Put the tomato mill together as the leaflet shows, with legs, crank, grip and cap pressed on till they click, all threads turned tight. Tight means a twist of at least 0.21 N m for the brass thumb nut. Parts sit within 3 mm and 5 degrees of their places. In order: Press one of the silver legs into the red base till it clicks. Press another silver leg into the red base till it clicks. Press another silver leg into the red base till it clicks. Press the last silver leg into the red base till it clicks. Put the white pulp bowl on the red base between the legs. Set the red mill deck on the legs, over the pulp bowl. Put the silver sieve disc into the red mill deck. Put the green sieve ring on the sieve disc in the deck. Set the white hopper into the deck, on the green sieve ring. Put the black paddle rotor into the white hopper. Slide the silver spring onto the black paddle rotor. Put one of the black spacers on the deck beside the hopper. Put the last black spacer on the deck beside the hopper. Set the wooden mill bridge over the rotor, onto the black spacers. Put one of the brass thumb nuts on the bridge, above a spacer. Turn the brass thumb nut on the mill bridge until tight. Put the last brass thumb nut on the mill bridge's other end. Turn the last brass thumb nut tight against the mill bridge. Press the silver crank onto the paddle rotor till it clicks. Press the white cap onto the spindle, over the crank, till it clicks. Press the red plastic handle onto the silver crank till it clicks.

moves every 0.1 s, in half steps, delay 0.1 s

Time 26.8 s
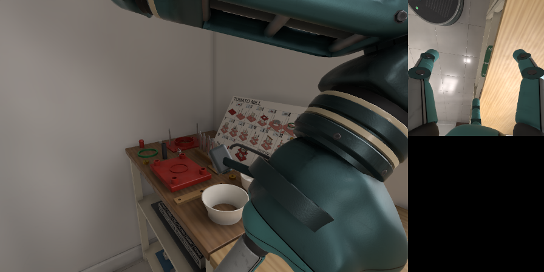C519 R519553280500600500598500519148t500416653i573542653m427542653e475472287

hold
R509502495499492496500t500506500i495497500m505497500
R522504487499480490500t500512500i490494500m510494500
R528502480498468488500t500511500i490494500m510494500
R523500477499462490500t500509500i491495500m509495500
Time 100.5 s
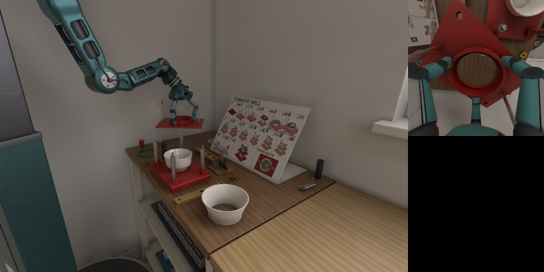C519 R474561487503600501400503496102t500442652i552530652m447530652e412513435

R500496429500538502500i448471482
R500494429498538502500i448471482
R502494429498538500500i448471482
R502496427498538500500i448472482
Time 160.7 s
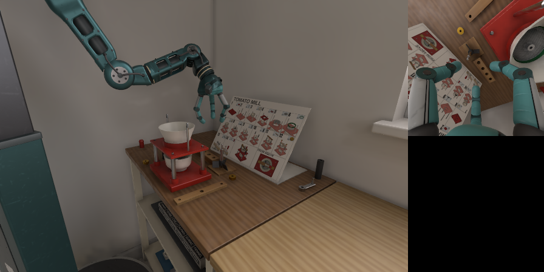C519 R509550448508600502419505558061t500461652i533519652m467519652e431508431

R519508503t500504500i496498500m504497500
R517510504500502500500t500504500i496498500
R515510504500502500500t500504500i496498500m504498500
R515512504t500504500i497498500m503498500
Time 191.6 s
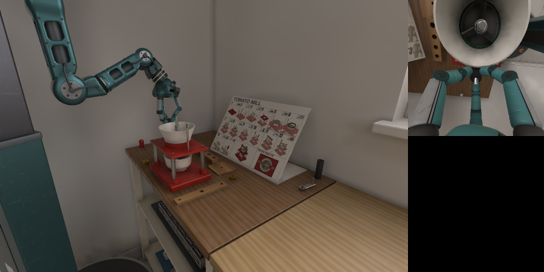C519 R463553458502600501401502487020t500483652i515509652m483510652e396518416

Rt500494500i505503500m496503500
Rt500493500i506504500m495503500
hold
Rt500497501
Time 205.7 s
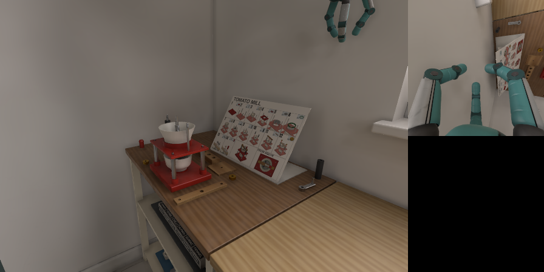C519 R607480421526591533404521519041t500471653i525514653m475514652e527452365

R511500488
hold
hold
R498500500
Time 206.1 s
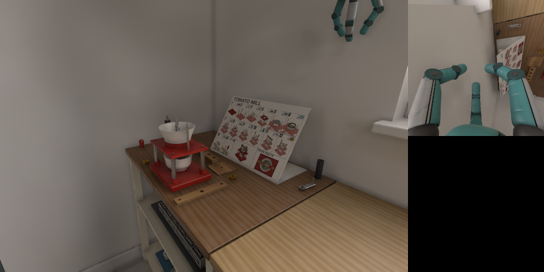C519 R609480419527591532404521521041t500471653i525514653m475514652e529452364

hold
hold
hold
R500504500
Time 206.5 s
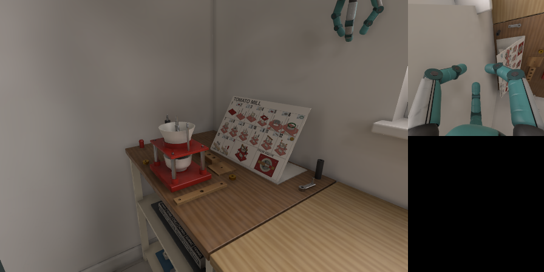C519 R609480419527591532404521521041t500471653i525514653m475514652e529452363

R500510500e500512500
R500516500e498518500
R500522500e500526500
R500528500e500530500
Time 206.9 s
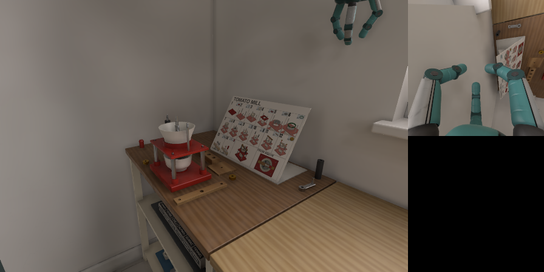C519 R609483419527591532404521521041t500471653i525514653m475514652e529456363

R500538500e500538500
R500542500e500542500
R500548500e500548498
R500554500e498552498
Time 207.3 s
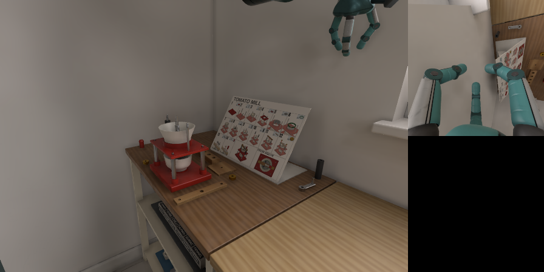C519 R609491419527591532404521521041t500471653i525514653m475514652e529462363

R500558500e498554498
R500552500e500550498
R500546500e500548500
R500544500e500546500
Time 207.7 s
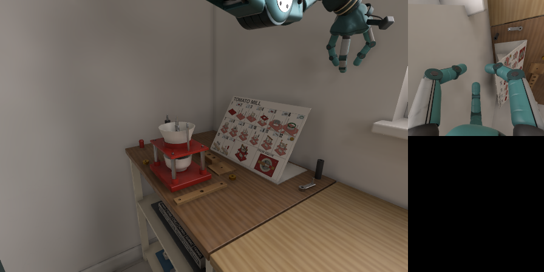C519 R609503419527591532404521521041t500471653i525514653m475514652e529473363

R500546500e500548500
R500546500e500546500
R500546500e500548500
R500546500e500546500
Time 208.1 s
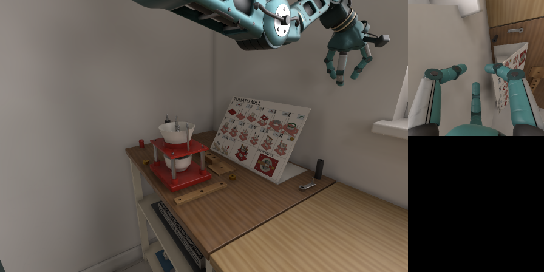C519 R609513419527591532404521521041t500471653i525514653m475514652e529483363

R500546500e500546500
R500546500e500548500
R500542500e500546500
R500544500e500546500
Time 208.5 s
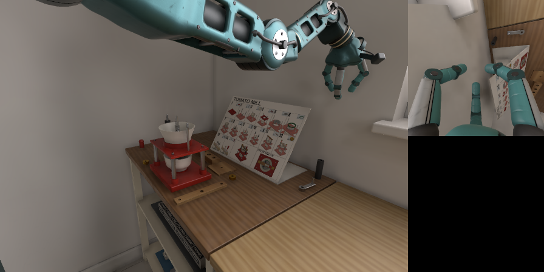C519 R609524419527591532404521521041t500471653i525514653m475514652e529495363

R500546500e500546500
R500548500e500548500
R500548500e500548500
R500548500e500548500
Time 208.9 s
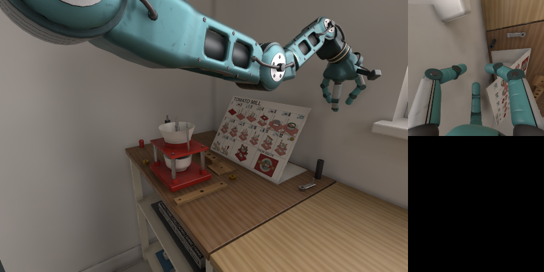C519 R609534419527591532404521521041t500471653i525514653m475514652e529505363

R500548500e500548500
R500546500e500548500
R500544500e500546500
R500544500e500546500
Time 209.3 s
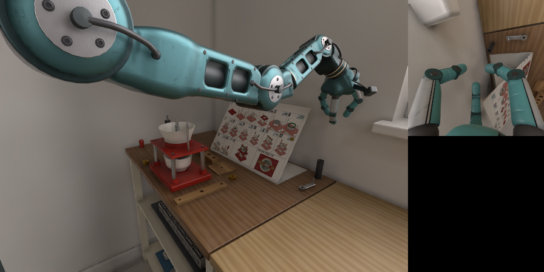C519 R609543419527591532404521521041t500471653i525514653m475514652e529513363

R500544500e500546500
R500546500e500546500
R500546500e500548500
R500546500e500548500
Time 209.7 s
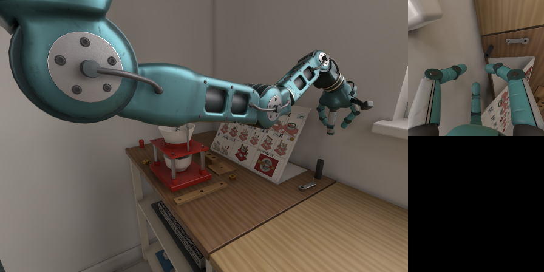C519 R609554419527591532404521521041t500471653i525514653m475514652e529525363

R500546500e500548500
R500546500e500548500
R500548500e500548500
R500548500e500548500
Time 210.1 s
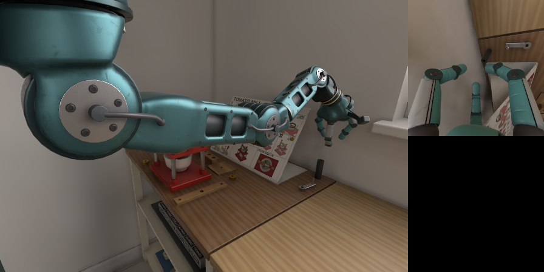C519 R609564419527591532404521521041t500471653i525514653m475514652e529535363

R500544500e500546500
R500538500e500544500
R500532500e500538500
R500524500e500530500
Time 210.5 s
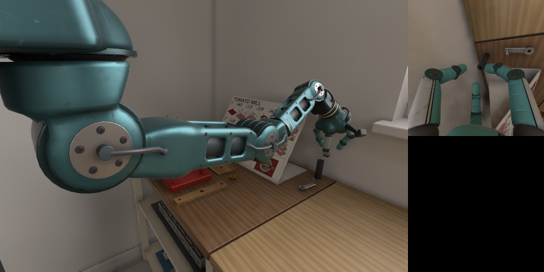C519 R609572419527591532404521521041t500471653i525514653m475514652e529544363

R500518500
R500512500
hold
hold
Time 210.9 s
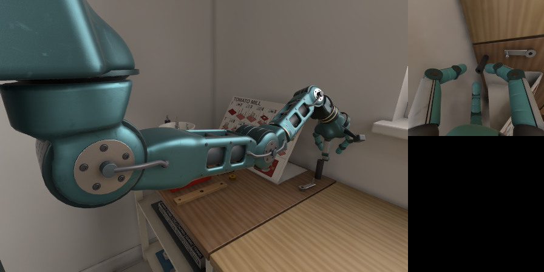C519 R609575419527591532404521521041t500471653i525514653m475514652e529547363

hold
R499504510499494496500
R499508522497488490500
R499514536492480485500
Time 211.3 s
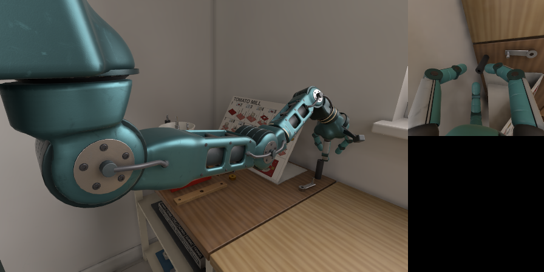C519 R609575420528590533404523518041t500471653i525514653m475514652e529547364

R498518545489476481500
R499520535492482485500
R499522520495490491500
R501514508
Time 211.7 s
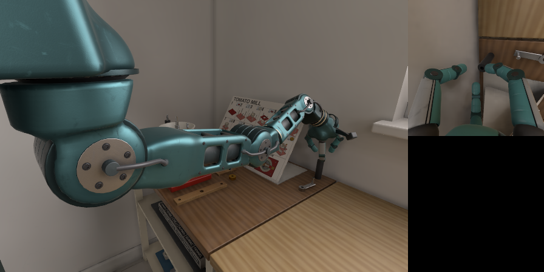C519 R609579428533589531406534502041t500471653i525514653m475514652e526547367

hold
hold
hold
hold
R500508498500498500500
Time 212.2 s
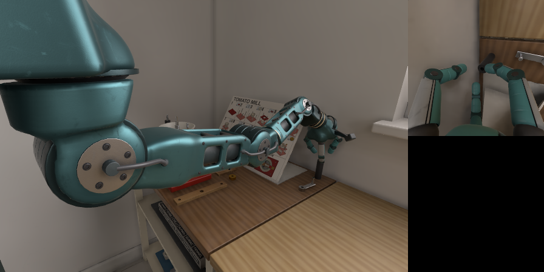C519 R609580428534589531406535502041t500471653i525514653m475514652e526547367

R498518498
R498534498
R500542498t500503500i497498500m502499500
R500538498t500509500i492495500m507496500
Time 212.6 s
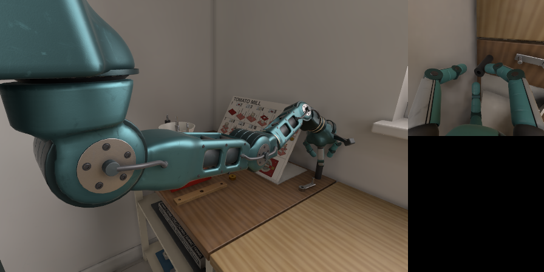C519 R609586428533589531406535501040t500471653i524514653m475514652e525551366

R500524500t500513500i489493500m510494500
R500510502t500513500i489493499m511494500
Rt500506500i494497499m507496500
Rt500504498i493496497m506497497
